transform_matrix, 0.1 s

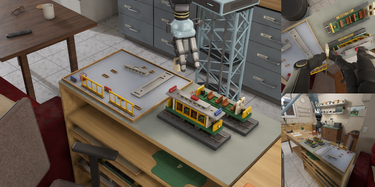R 661 496 1122, 2 5 -100, 25 97 5, 2, tips 0 -16 175, 30 102 174, 0 9 178, -30 94 177. Camera 1609 1631 1957, -45 -69 -57, -83 56 -2
matrix: -0.967 0.254 0.019 0.661 0.254 0.966 0.049 0.496 -0.006 0.052 -0.999 1.122; gripper: 0.002; thumb: 0.000 -0.016 0.175; index: 0.030 0.102 0.174; middle: 0.000 0.009 0.178; ring: -0.030 0.094 0.177

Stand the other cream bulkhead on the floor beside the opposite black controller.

matrix: -0.999 0.039 0.004 0.621 0.039 0.998 0.044 0.533 -0.003 0.044 -0.999 1.123; gripper: 0.000; thumb: 0.000 -0.004 0.169; index: 0.030 0.108 0.170; middle: 0.000 -0.011 0.168
